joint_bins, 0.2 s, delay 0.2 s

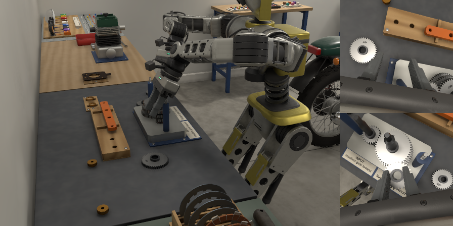R joints 86 52 -82 135 -108 72 41, 376 -89 141, 36 35 -86, 70 -71 0, 25. L joints 112 40 -113 118 -110 69 84, 481 140 139, 50 1 -86, 2 -100 0, 51. Torso joints 372. Base. Camera 710 1248 648, -23 -88 -42, -97 26 -1

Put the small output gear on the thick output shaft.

144 84 127 105 131 159 186 2 125 143 122 129 121 121 117 119 126 128 128 128
